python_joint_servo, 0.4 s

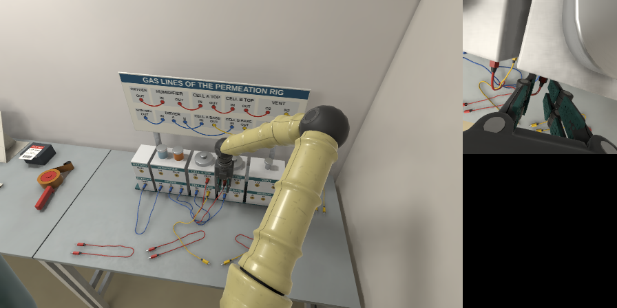R joints 128 45 19 100 -62 -48 52, 720 -431 1029, -2 2 -100, -43 -90 -1, 26. Torso joints 819. Camera -8 -194 1945, 69 -25 -68, -32 -95 3
arm.servo_j([2.238, 0.782, 0.325, 1.750, -1.076, -0.841, 0.904])
arm.gripper.move(0.026)
torso.move(0.819)

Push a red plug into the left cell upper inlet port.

arm.servo_j([2.291, 0.778, 0.299, 1.819, -1.100, -0.834, 0.923])
